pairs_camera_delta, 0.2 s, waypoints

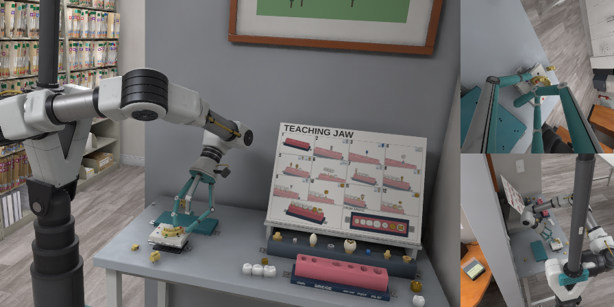R -132 197 1120, -35 87 -35, -86 -44 -24, 40, tips 0 -20 200, -34 -20 146, -17 10 200. Camera 579, 6 -96 -28

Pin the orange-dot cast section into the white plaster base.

position x=+4 y=-17 z=-1 rotation rx=-0.3 ry=+0.6 rz=-0.3 grip=+2 thumb thumb_x=+0 thumb_y=-1 thumb_z=+0 index index_x=+0 index_y=+0 index_z=+1 middle middle_x=+0 middle_y=+0 middle_z=+0
